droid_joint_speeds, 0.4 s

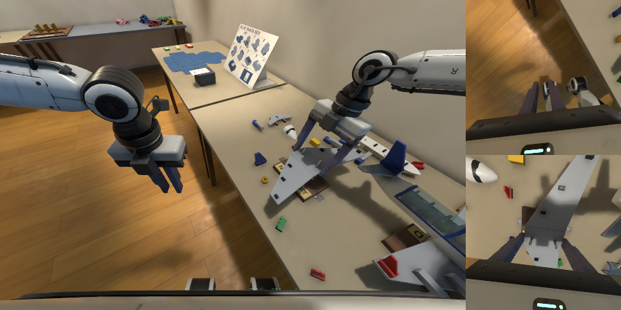R joints 117 49 -123 98 -63 74 101, 458 -241 103, -8 16 -98, -88 -47 0, 100. L joints 121 42 -118 125 106 -73 -106, 356 161 109, 0 0 -100, -2 -100 0, 25. Torso joints 270. Base. Head 0 49. Camera 148 0 476, 66 0 -75, 0 -100 0

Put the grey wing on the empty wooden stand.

[-0.05, 0.00, -0.01, 0.00, -0.03, -0.05, 0.00, 0.27, 0.00, 0.00, 0.00, 0.00, 0.00, 0.00, 0.00, 0.80, 0.000, 0.000, 0.000, 0.000, 0.00, 0.00]
